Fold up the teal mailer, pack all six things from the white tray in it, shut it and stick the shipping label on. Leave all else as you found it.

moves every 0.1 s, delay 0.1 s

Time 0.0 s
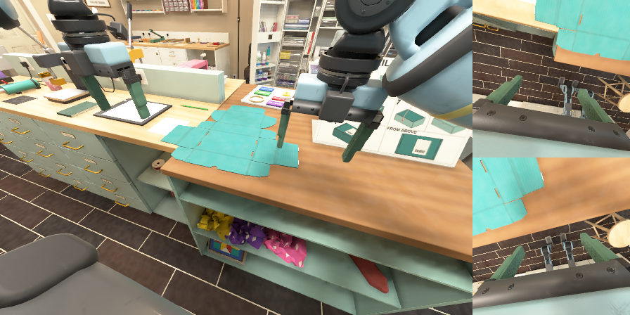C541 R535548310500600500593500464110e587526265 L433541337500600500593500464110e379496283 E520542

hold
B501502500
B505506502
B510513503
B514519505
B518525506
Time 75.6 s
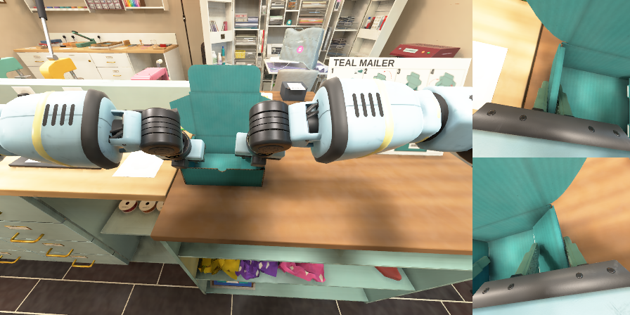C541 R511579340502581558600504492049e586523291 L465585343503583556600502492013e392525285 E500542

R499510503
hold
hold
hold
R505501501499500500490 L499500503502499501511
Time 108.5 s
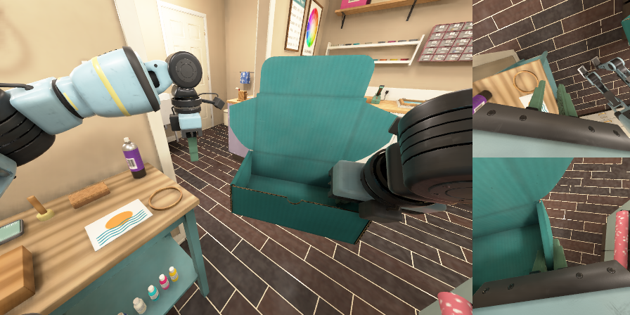C529 R552557308518582555595500468009e610513242 L468555349498600501531501405024e406518307 E518530

B541497473
B551496467
B558495462
B562495459
B565494457
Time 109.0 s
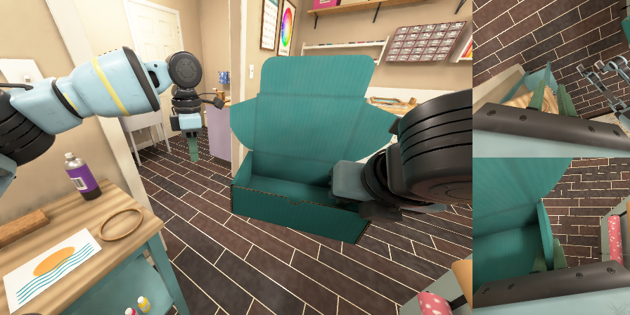C529 R552557308518582555595500468009e608512240 L468556349498600501531501405024e403518303 E518530

B567494456
B566494456
B562495458
B557495462
B551496467
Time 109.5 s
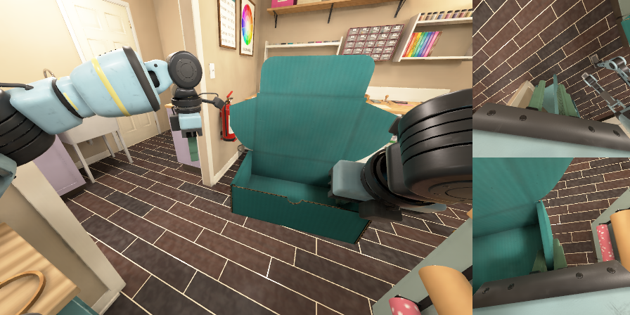C529 R552558307518582554595500468009e608512239 L468556349498600500531501405024e403518302 E518530

B542497472
B532498478
B521499486
B510499494
B503500498
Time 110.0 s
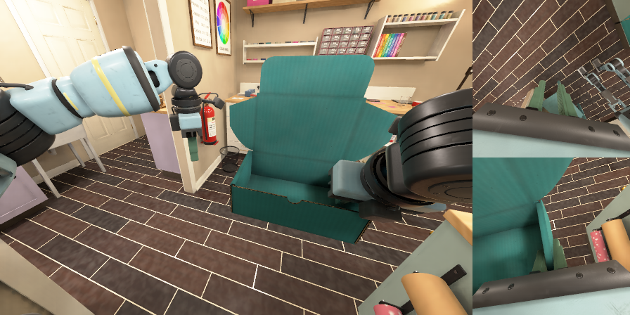C529 R552558308518582554595500468009e609512240 L468556349498600500531501405024e406518306 E518530

B504500500
B510500500
B517500500
B522500500
B526500500
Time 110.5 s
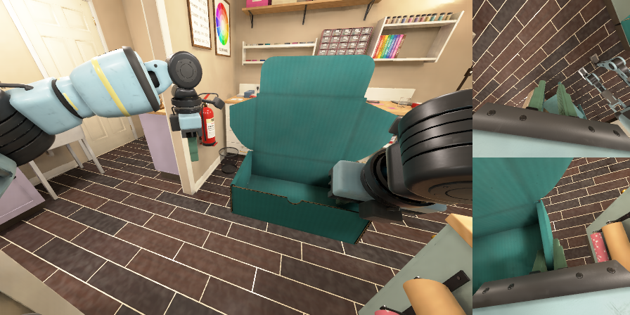C529 R552557308518582555595500468009e610512240 L468556349498600501531501405024e406518306 E518530

B530500500
B535500500
B539500500
B543500500
B547500500
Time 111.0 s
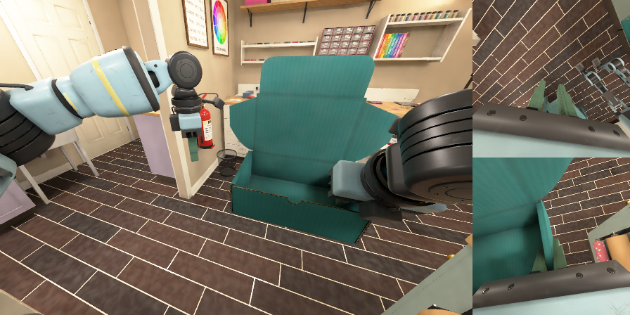C529 R552557308518582554595500468009e609512239 L468556349498600500531501405024e405518305 E518530

B550500500
B554500500
B557501500
B561501500
B564500500
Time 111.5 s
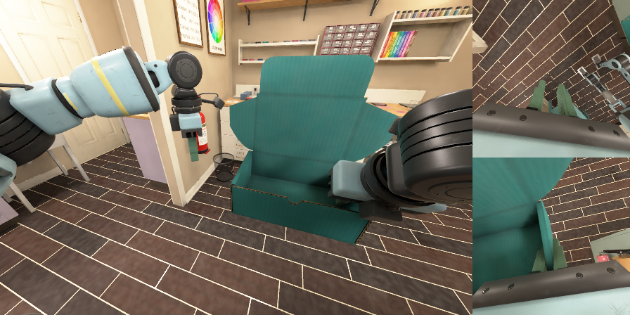C529 R552557308518582554595500468009e609512238 L468556349498600501531501405024e405518304 E518530

B566500500
B568500500
B570500500
B572500500
B573500500
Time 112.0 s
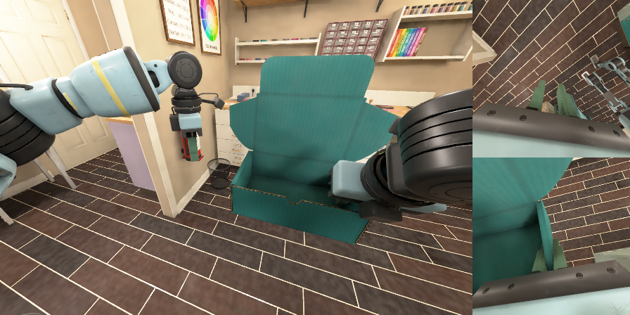C529 R552557308518582554595500468009e609512237 L468556349498600501531501405024e405518303 E518530

B574500500
B575500500
B576500500
B576501500
B576501500
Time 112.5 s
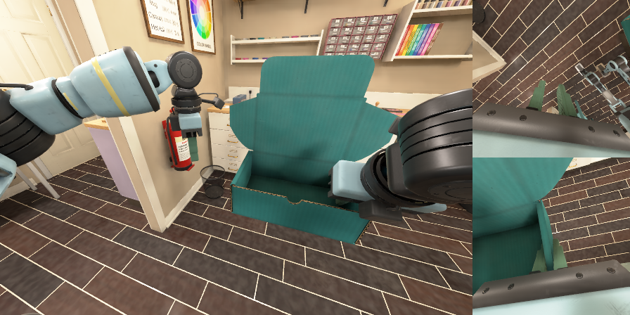C529 R552557308518582554595500468009e609512237 L468556349498600500531501405024e405518303 E518530

B575500500
B574500500
B573500500
B572500500
B570500500
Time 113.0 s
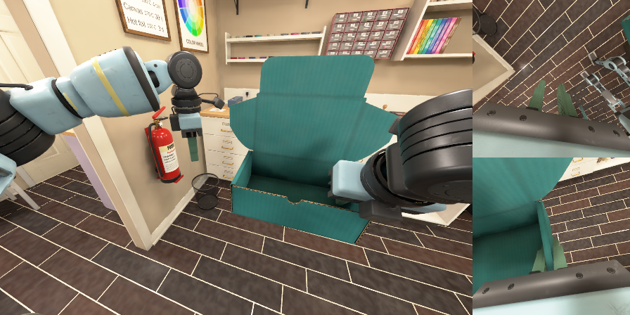C529 R552557308518582554595500468009e609512237 L468556349498600500531501405024e405518303 E518530

B568500500
B566500500
B563500500
B560501500
B557501500
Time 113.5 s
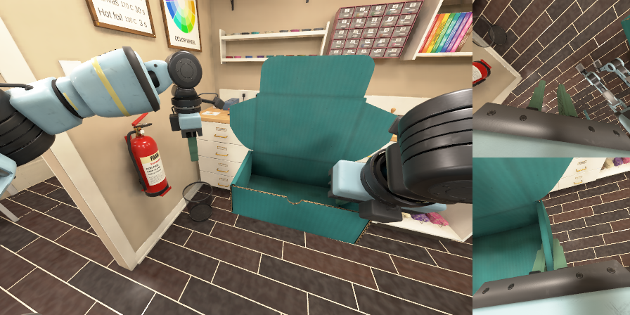C529 R552558308518582554595500468009e609512238 L468556349498600500531501405024e405518304 E518530

B553500500
B550500500
B546500500
B542500500
B538500500
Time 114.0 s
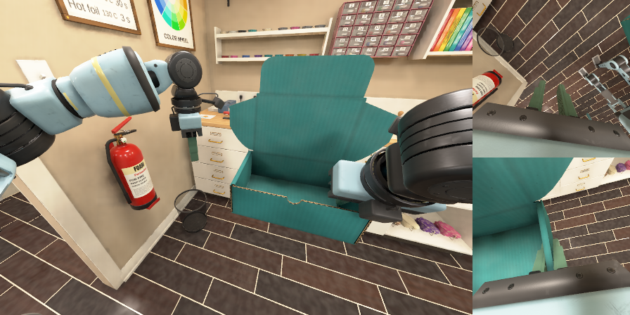C529 R552558308518582554595500468009e609512239 L468556349498600500531501405024e405518304 E518530

B533500500
B529500500
B524500500
B520500500
B515500500
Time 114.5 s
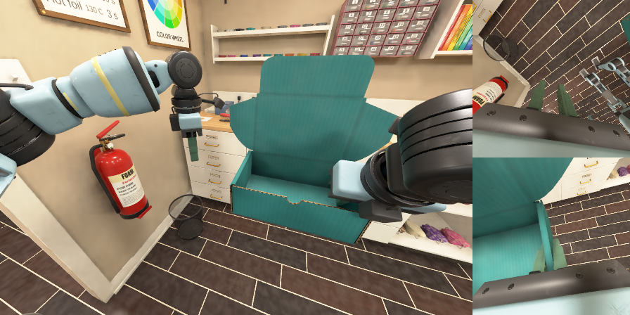C529 R552558308518582554595500468009e610512240 L468556349498600500531501405024e406518306 E518530

B510500500
B505500500
B503500499
B506500495
B514500489
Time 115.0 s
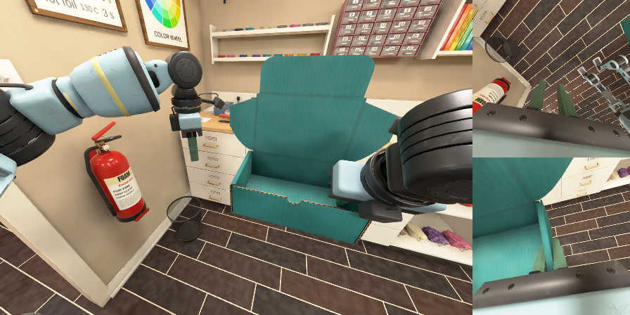C529 R552557308518582554595500468009e610512241 L468556349498600500531501405024e406518307 E518530

B522501483
B529501478
B535500472
B541500467
B546500463
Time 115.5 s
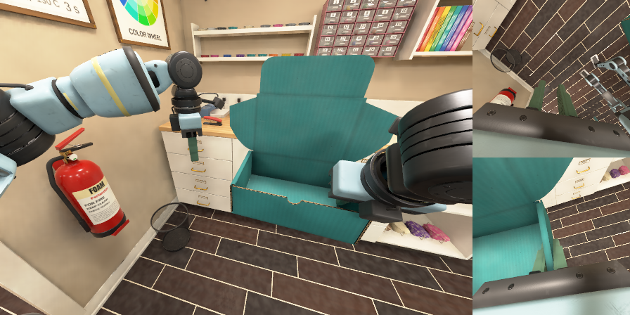C529 R552557308518582555595500468009e609512241 L468556349498600501531501405024e404518304 E518530

B552499459
B557499455
B561499452
B564499449
B567498446
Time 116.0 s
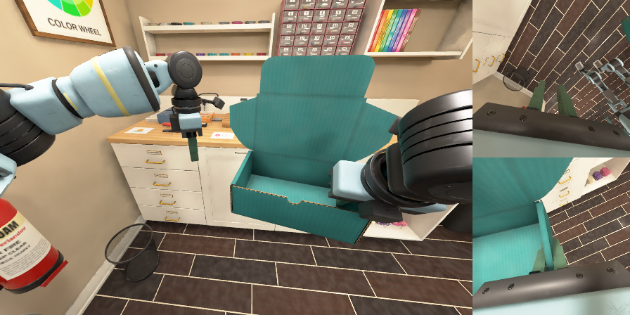C529 R552557308518582554595500468009e608512240 L468556349498600500531501405024e403518302 E518530

B570498444
B572498443
B573498442
B573498441
B572498441
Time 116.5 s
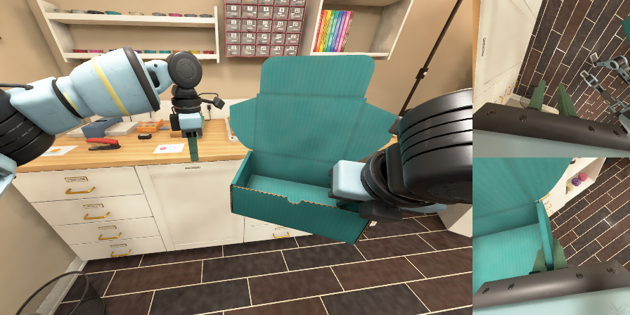C529 R552557308518582554595500468009e608512240 L468556349498600500531501405024e403518301 E518530

B572499443
B570499444
B568499446
B565498448
B561499451
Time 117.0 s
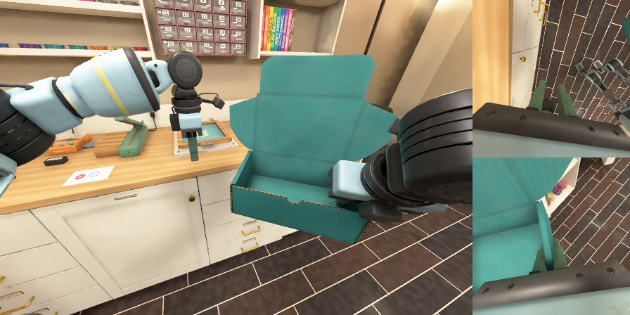C529 R552558308518582554595500468009e608512240 L468556349498600500531501405024e403518302 E518530

B557499454
B552499458
B547500463
B541500467
B535500472
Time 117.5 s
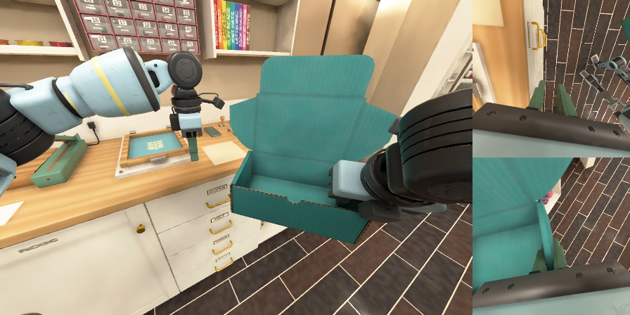C529 R552558308518582554595500468009e609512240 L468556349498600500531501405024e404518303 E518530

B528500477
B522501483
B515501488
B508500494
hold
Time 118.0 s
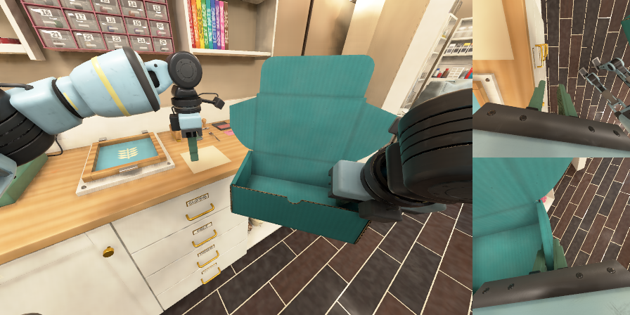C529 R552558307518582554595500468009e610512241 L468556349498600500531501405024e406518306 E518530

hold
hold
hold
hold
hold
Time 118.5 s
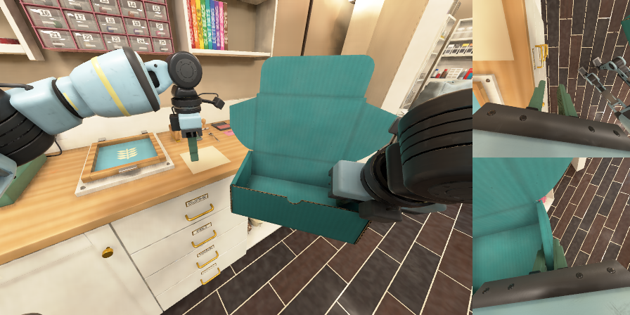C529 R552558308518582554595500468009e610512241 L468556349498600500531501405024e406518307 E518530

hold
hold
B505499496
B513496488
B522493479
B531490471
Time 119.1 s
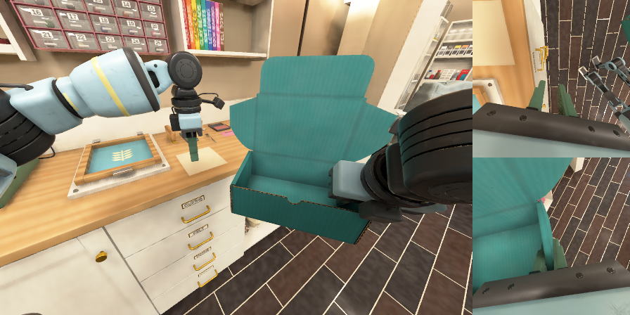C529 R552557308518582555595500468009e610512242 L468556349498600501531501405024e405518306 E518530

B539487464
B546485457
B553483451
B558481446
B561479442
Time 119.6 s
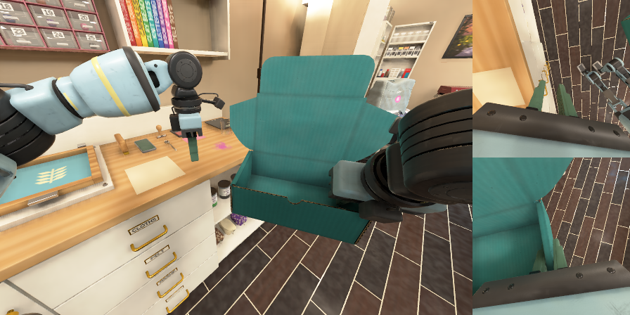C529 R552557308518582555595500468009e608512241 L468556349498600500531501405024e402518303 E518530

B564477439
B565477438
B565477438
B564477439
B563478441
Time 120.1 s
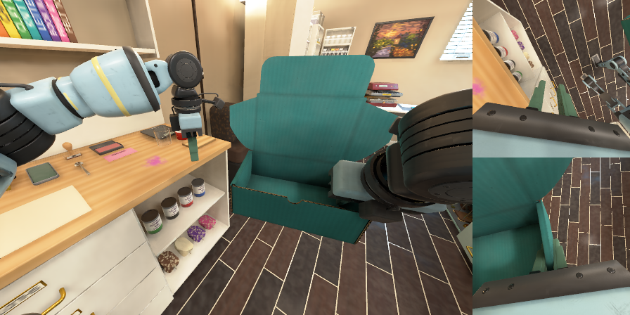C529 R552558308518582554595500468009e607512241 L468556349498600500531501405024e402518302 E518530

B559480445
B554482449
B547484455
B541487462
B533490469
